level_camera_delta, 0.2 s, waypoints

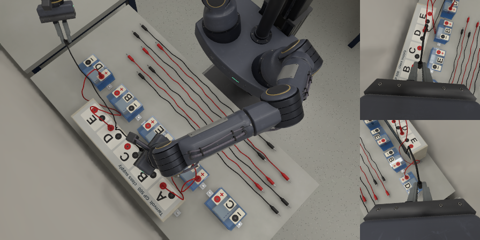R -403 884 569, 6 83 -55, -97 -9 -24, 11. L -112 878 165, -39 89 24, 57 3 82, 11. Base. Camera 1131, 0 96 29, 100 0 0

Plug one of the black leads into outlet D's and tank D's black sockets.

R506525508485505492489 L449516535513497517489 B500500500
